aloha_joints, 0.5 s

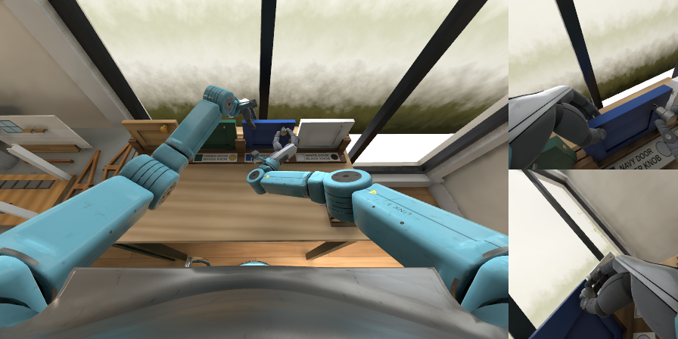R joints 56 -1 -105 49 -25 -101 -155, 598 -115 162, 100 1 0, 1 -98 18, 19, tips 15 29 125, 24 63 126, 6 63 125. L joints 55 0 -35 57 27 -58 39, 648 3 173, 0 -42 -91, -100 -1 0, 16, tips 15 -30 124, 24 -61 125, 7 -61 126. Torso joints 387. Base. Head 0 56. Camera 114 0 631, 56 0 -83, 0 -100 0
[0.960, 0.000, -0.611, 0.998, 0.463, -1.007, 0.673, 0.16, 0.015, -0.030, 0.124, 0.024, -0.061, 0.125, 0.007, -0.061, 0.126, 0.969, -0.026, -1.834, 0.847, -0.429, -1.755, -2.707, 0.20, 0.015, 0.029, 0.125, 0.024, 0.063, 0.126, 0.006, 0.063, 0.125, 0.387, 0.000, 0.000, 0.000, 0.000, 0.978]

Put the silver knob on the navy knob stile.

[0.958, -0.002, -0.611, 0.991, 0.462, -1.000, 0.671, 0.00, 0.018, -0.059, 0.112, 0.022, -0.046, 0.120, 0.005, -0.046, 0.119, 0.969, -0.026, -1.834, 0.846, -0.429, -1.754, -2.706, 0.05, 0.016, 0.040, 0.123, 0.023, 0.055, 0.124, 0.007, 0.060, 0.124, 0.387, 0.000, 0.000, 0.000, 0.000, 0.978]
